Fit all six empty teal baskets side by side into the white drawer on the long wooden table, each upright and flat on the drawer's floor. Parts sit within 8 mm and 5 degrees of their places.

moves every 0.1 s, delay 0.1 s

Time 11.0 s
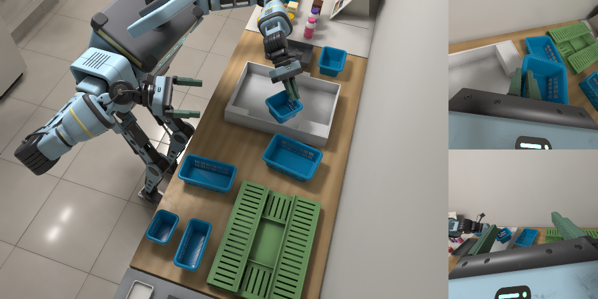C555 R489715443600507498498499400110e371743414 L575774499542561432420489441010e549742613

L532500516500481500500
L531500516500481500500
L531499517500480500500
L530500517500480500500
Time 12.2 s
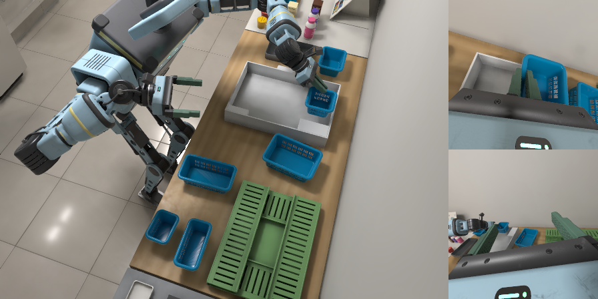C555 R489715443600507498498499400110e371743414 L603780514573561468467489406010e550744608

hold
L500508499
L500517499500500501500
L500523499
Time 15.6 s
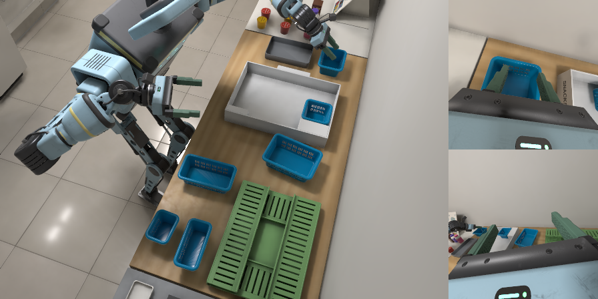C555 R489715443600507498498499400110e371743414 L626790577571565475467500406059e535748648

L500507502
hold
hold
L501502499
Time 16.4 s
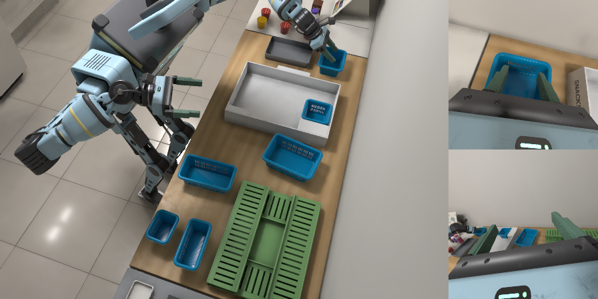C555 R489715443600507498498499400110e371743414 L627796578572565476467501406059e535750648

L500516501499500500506e501501499
L500512501500500500500
L500507500500500500524
hold
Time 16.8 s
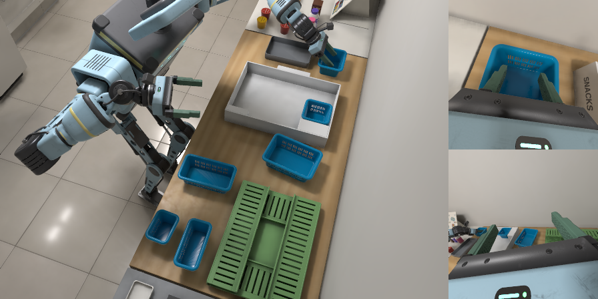C555 R489715443600507498498499400110e371743414 L626802578572565475467500406079e536751648

hold
hold
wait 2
L500493500
L500484500
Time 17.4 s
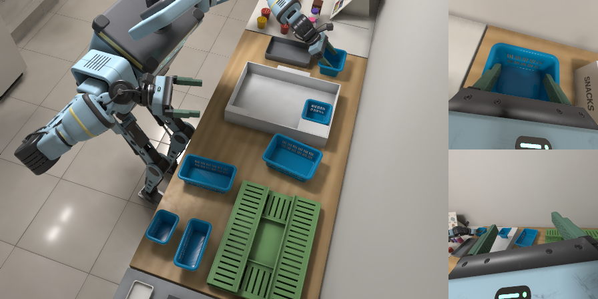C555 R489715443600507498498499400110e371743414 L626801578572565475467500406087e536751648

L500471500
L499462499
L496457495
L490460490
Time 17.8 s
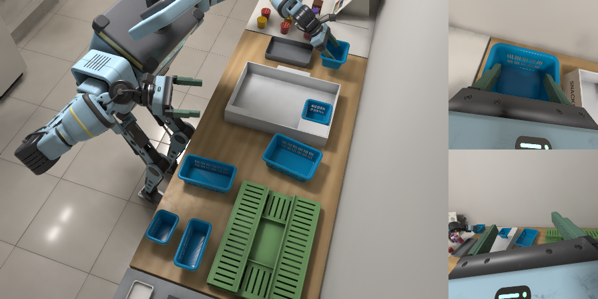C555 R489715443600507498498499400110e371743414 L626786578572565475467500406087e535747649

L479470481
L470483472e502490497
L464493467
L461498464
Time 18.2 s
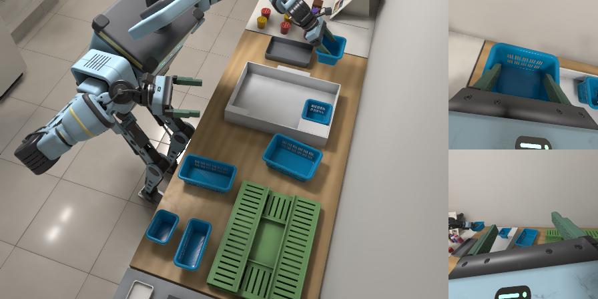C555 R489715443600507498498499400110e371743414 L612777565572565475467500406087e536743647

L459501463
L460500463
L460500463e513494477
L459500463e513491473
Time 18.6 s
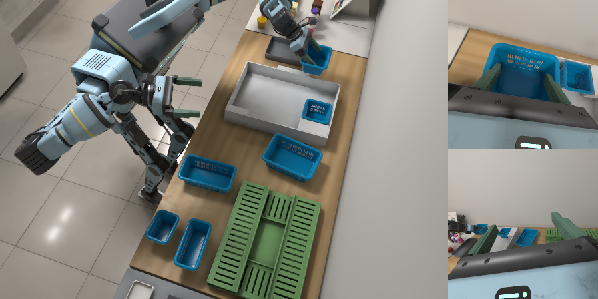C555 R489715443600507498498499400110e371743414 L596777551572565475467500406087e540742640

L459500463
L460500463
L460501464
L459500464e512493458
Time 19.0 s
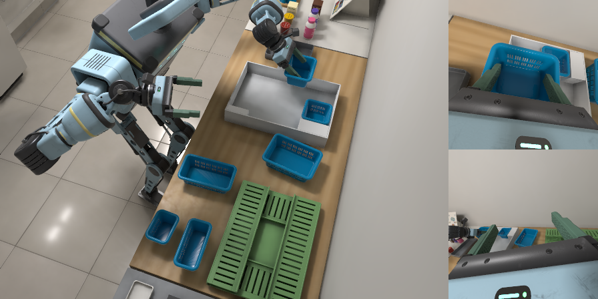C555 R489715443600507498498499400110e371743414 L578777535572565475467500406087e546740625

L459499463e510490453
L460499463
L460501463
L462502465
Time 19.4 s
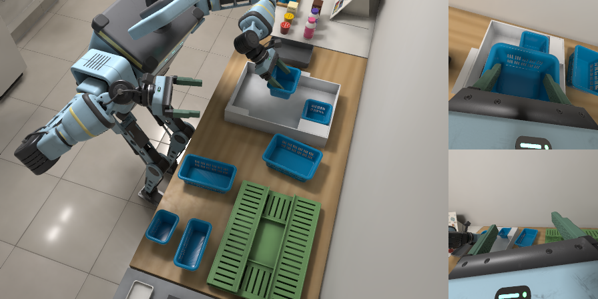C555 R489715443600507498498499400110e371743414 L561777518572565475467500406087e550737604

L468508471e499498456
L475514478e498504465
L486514488e499508480
L494512495500501500500e499505491
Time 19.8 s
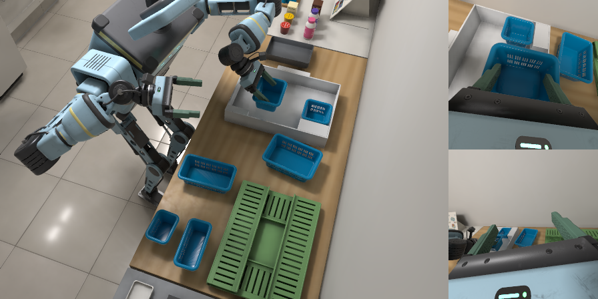C555 R489715443600507498498499400110e371743414 L550782509571565475467500406087e550739589

L499506499e499501497
Le500501500
L500502500500500500500
hold
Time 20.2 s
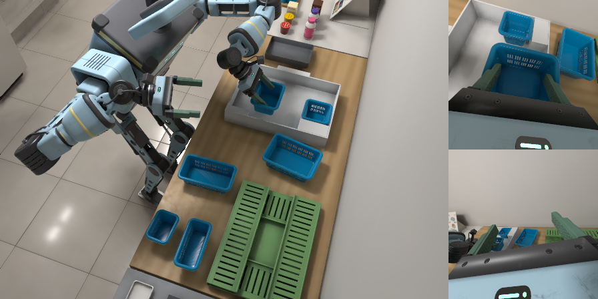C555 R489715443600507498498499400110e371743414 L550784508572565475467500406087e550740588

hold
L500507500
L500517500
L500523500
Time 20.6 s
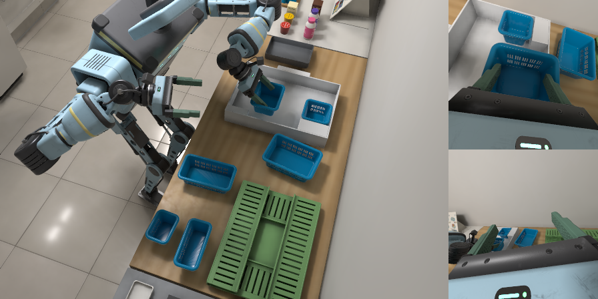C555 R489715443600507498498499400110e371743414 L550787508572565475467500406087e550742588

L500523500
L499522500
L500519500
L500516500500500499500
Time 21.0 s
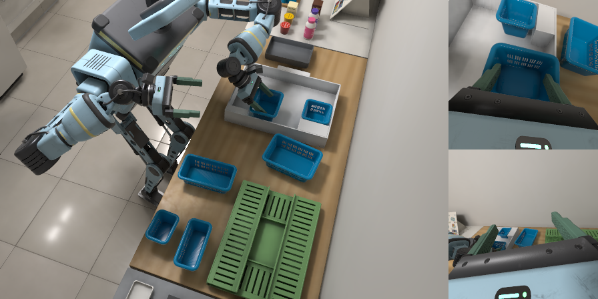C555 R489715443600507498498499400110e371743414 L550796508572565475467500406087e550747587

L500512500e500504498
L500509500
L500506500
L499504500
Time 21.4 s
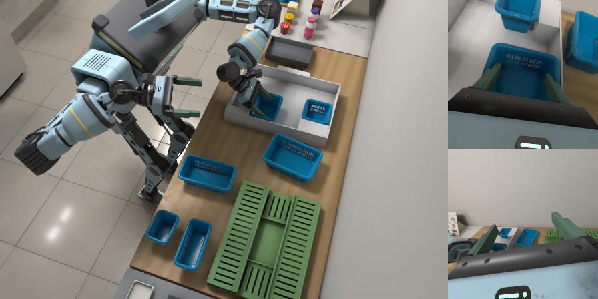C555 R489715443600507498498499400110e371743414 L550801508572564475467500406087e550749586

hold
hold
L499502500500500501490
L500502500500500501490
L500502500500500500490
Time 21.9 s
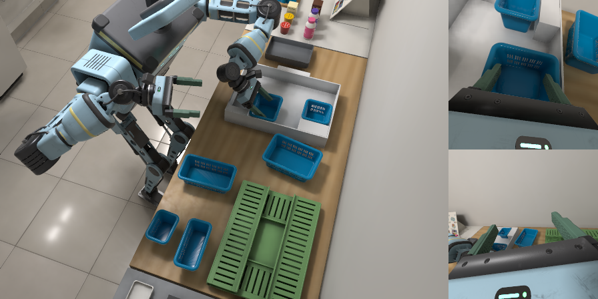C555 R489715443600507498498499400110e371743414 L549801508572565474467499406077e550750586

L500500500500500500490
hold
hold
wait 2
L500493500
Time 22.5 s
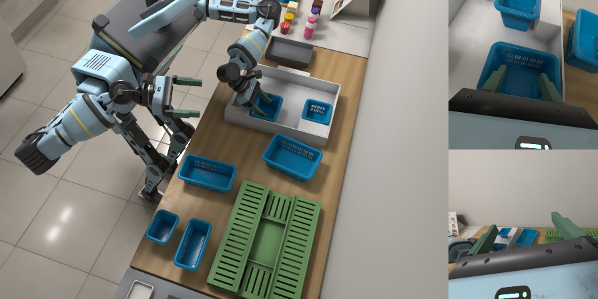C555 R489715443600507498498499400110e371743414 L549801508572565474467499406067e550750586

L500484500
L500471500
L500464500500500500467e499477503
L500469500
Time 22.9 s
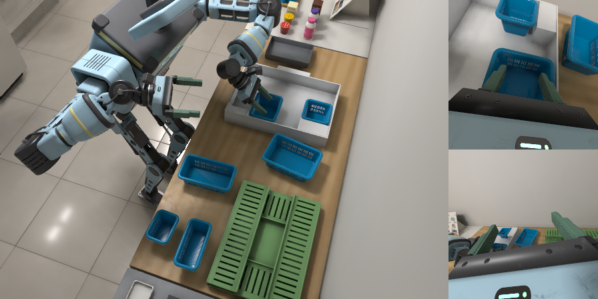C555 R489715443600507498498499400110e371743414 L549792508572565474467499406066e550743587

L500479500
L500490500
hold
hold
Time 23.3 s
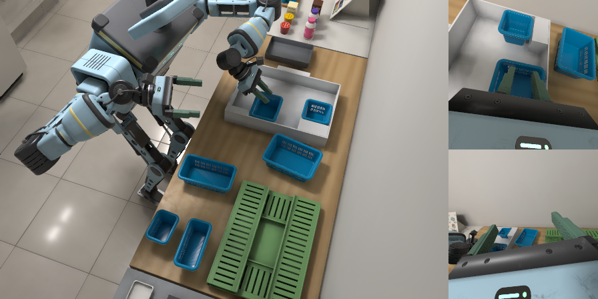C555 R489715443600507498498499400110e371743414 L549784508572565474467499406034e550740588

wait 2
B500497500
B499493499
B499489499
B498486498
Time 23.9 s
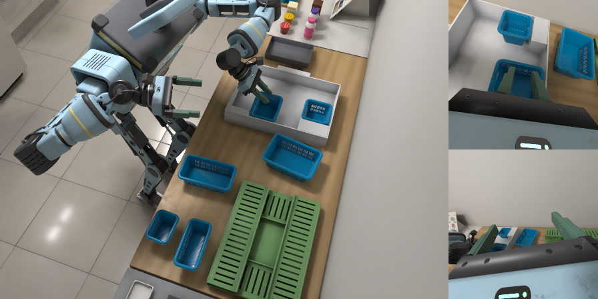C555 R488715442600507498498499400110e369743412 L548784507572565474467499406034e548740586

L500500499 B498483498
B498480497
B497477497
B497475497
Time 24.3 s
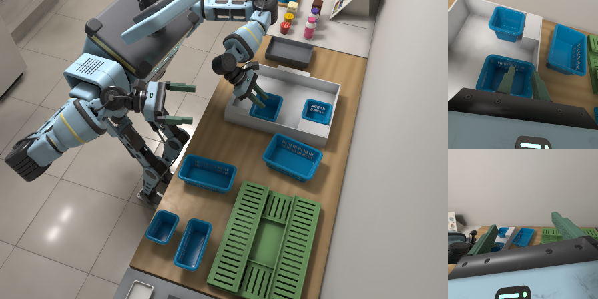C555 R483715435600507497497499400110e363743405 L544784499572565474466499406034e543740578

B497472497
B496469496
B496467496
B496466496
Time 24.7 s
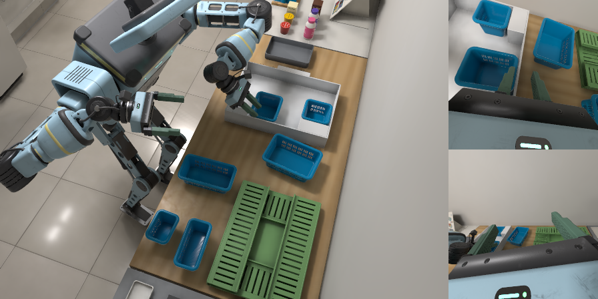C555 R474715424600507496496499400110e354743395 L535784487571565473465499406034e536740566

B496464496
B496463496
B495462495
B495461495
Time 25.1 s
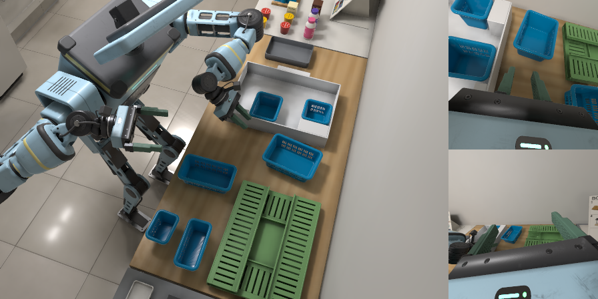C555 R463715410600507495495499400110e342743383 L525784473571565472464499407034e527740551

B495461495
B496461495
B496462495
B495462496
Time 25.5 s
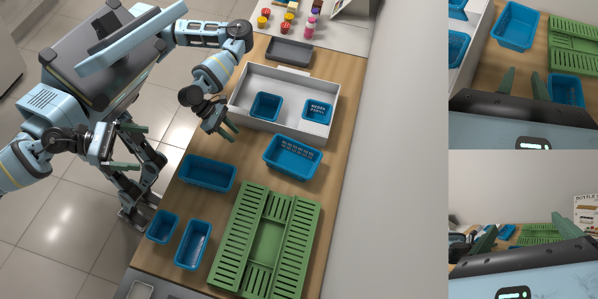C555 R451715396600507493493499400110e330743370 L514784458571565471462499407034e517740535

B495463496
B496464496
B496466496
B496468496
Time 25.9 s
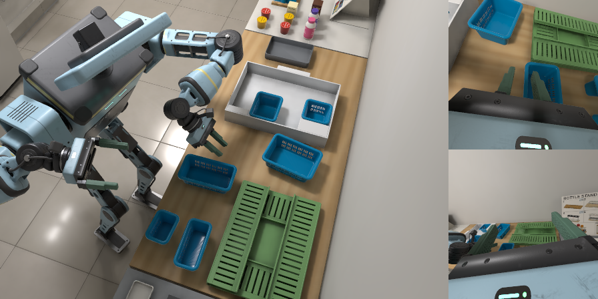C555 R439715382599507492492499400110e318743359 L503784443570565470461499408034e507740522

B496470496
B497472496
B497475497
B498478497
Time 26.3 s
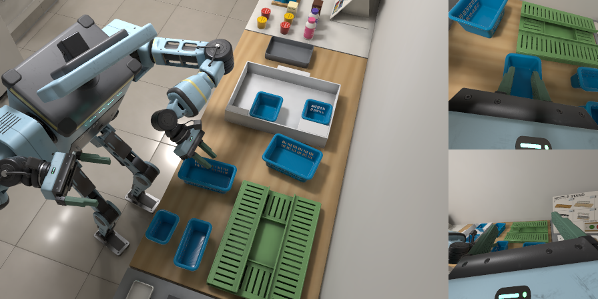C555 R430715372599507491491499400110e309743350 L494784432570565469460499408034e500740510

B498480498
B498483498
B498487499
B499491499
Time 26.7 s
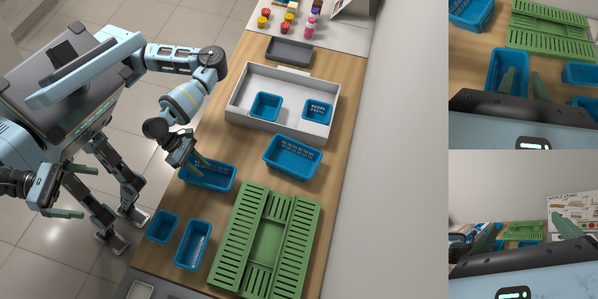C555 R424715365599507490490499400110e303743344 L489784425570565469460499409034e495740504

B499494499
hold
hold
hold
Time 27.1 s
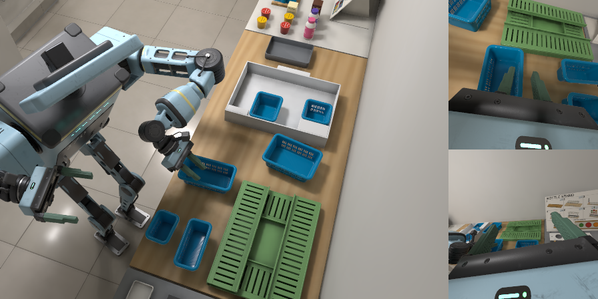C555 R422715363599507490490499400110e302743343 L487784423570565469459499409034e494740503

hold
hold
hold
L496500496
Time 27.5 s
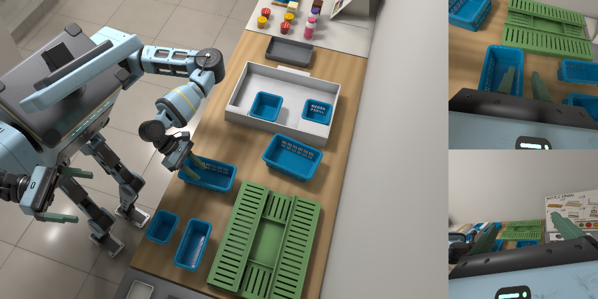C555 R422715363599507490490499400110e302743343 L487784423570565469459499409034e494740503

L492500491499500500500
L485500481497499499500
L479499473496499499500e488499465
L472499466496499499500e482489457
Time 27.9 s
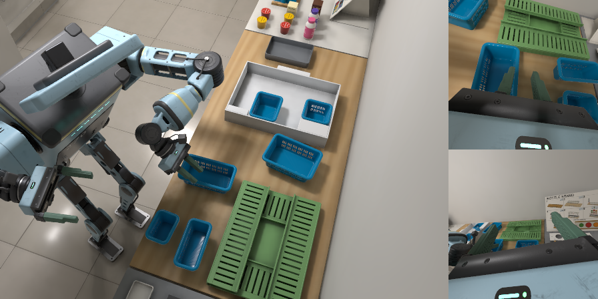C555 R422715363599507490490499401110e302743343 L483784417570563467460497408034e491741493

L469500463495498498500e476481453
L469502463495498498500e472485453
L471506465496499499500e474496460
L477513472496500499500
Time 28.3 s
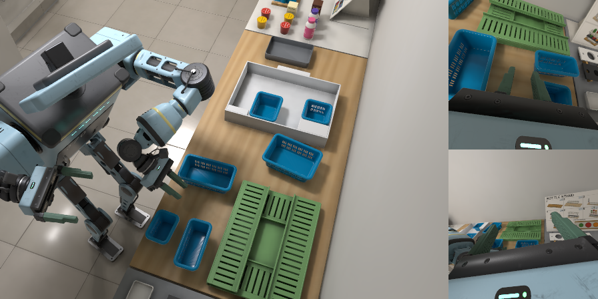C555 R422715363599507490490499401110e302743343 L470785402573560465462492408034e480735473

L483518479497500499500
L490518489
L496511495499500500500
L499505499
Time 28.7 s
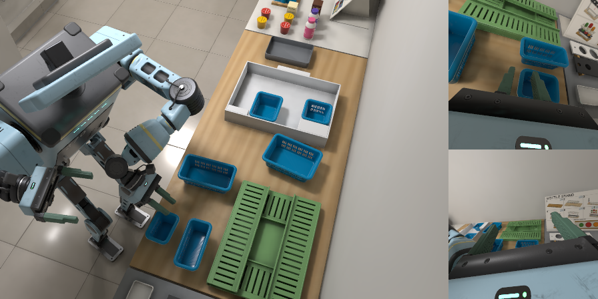C555 R422715363599507490490499400110e302743343 L463792394573558464463489408034e476740466

hold
hold
L499503499500500501500
L498507498
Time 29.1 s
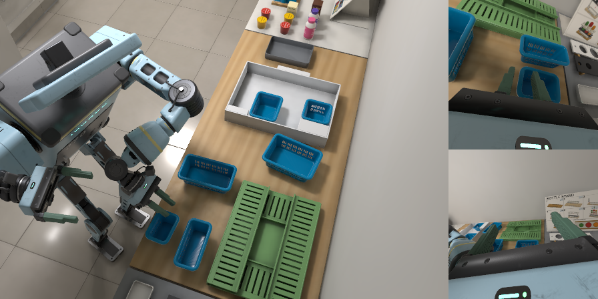C555 R422715363599507490490499400110e302743343 L463793393573558463463489408034e476741466

L499511499
L500514500500500500490
L500512500
L500508500
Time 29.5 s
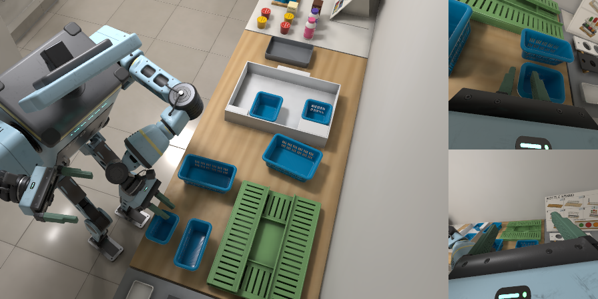C555 R422715363599507490490499400110e302743343 L463798393573558463463488408024e475744466

hold
hold
L500500500500500500484
hold
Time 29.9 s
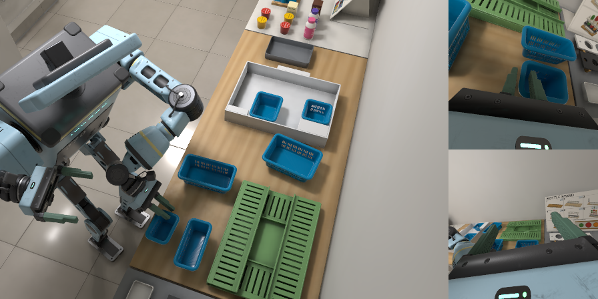C555 R422715363599507490490499400110e302743343 L463799393573558463463488408011e475745465

hold
hold
L500500500500500500497
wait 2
L500494500
L500485500
L500472500
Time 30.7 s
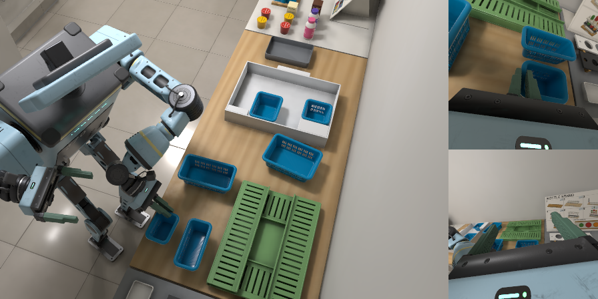C555 R422715363599507490490499400110e302743343 L463797393573558463463488408010e476743466

L501462500e501475505
L505457503
L510458507
L519469514
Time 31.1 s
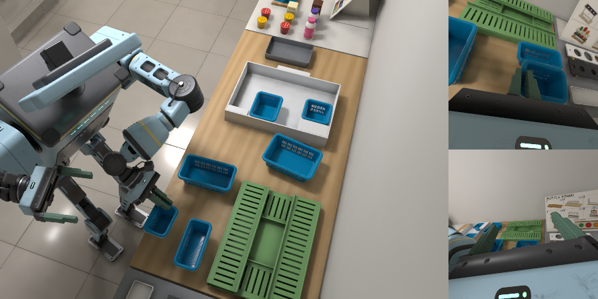C555 R422715363599507490490499400110e302743343 L464781394573558463463488408010e477733470

L528481520
L534491526500499500500
L536497530
L536500532
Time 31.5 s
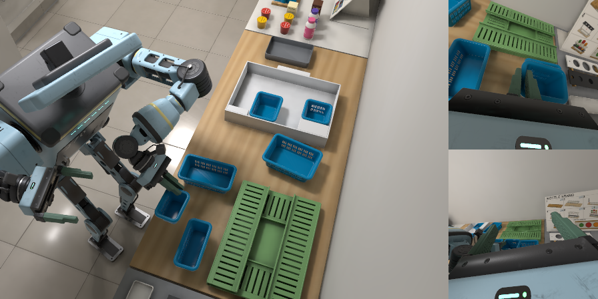C555 R422715363599507490490499400110e302743343 L477773404573558464463488408010e486730485

L535501533e517498544
L533501534e514497545
L531500535501499500500
L530498535
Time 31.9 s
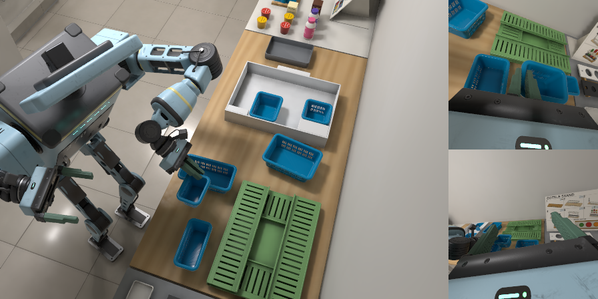C555 R422715363599507490490499400110e302743343 L491773418573558464464489408010e493730505

L529502537
L528501538500499500500e504504549
L527500539e501503552
L525500540e497504551
